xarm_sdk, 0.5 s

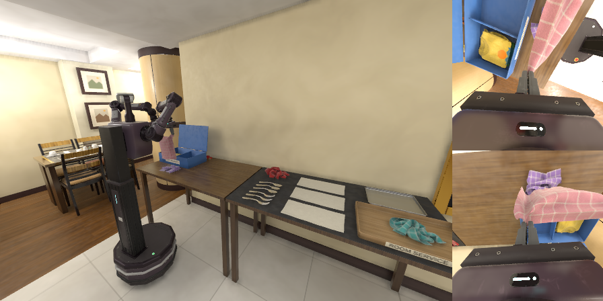R 409 -78 392, 17 -3 -98, 10 99 -1, 2. L 435 145 391, 17 -3 -98, -98 -13 -17, 1. Base. Camera -825 -1270 656, 86 43 -26, 44 -90 -3
right.set_servo_cartesian([409.5, -78.4, 392.5, -179.1, 10.0, 174.3])
right.set_gripper_position(18)
left.set_servo_cartesian([434.8, 144.7, 391.4, -170.4, -3.2, -83.0])
left.set_gripper_position(11)
base.move(0.0, 0.0, 0.0)

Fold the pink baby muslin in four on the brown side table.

right.set_servo_cartesian([409.8, -79.9, 392.2, -179.2, 10.0, 174.3])
right.set_gripper_position(26)
left.set_servo_cartesian([435.2, 143.4, 391.5, -170.3, -3.1, -83.0])
left.set_gripper_position(0)
base.move(-11.0, -145.3, -3.0)
